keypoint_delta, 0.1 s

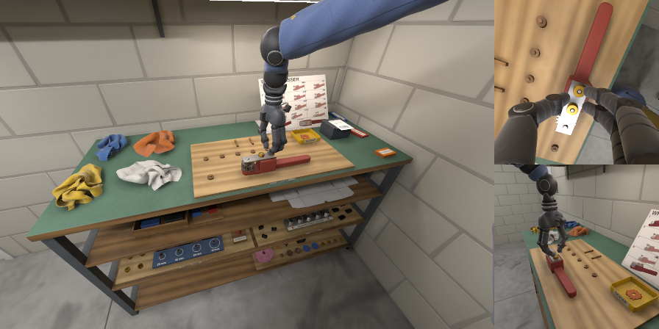R 89 394 639, 0 100 1, 51 1 -86, 22, tips 0 -23 177, 15 21 178, -15 21 178. Camera 512, 0 60 80, 100 0 0

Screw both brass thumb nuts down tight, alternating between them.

R503500500492500485511499515t500500500i500500500m500499500
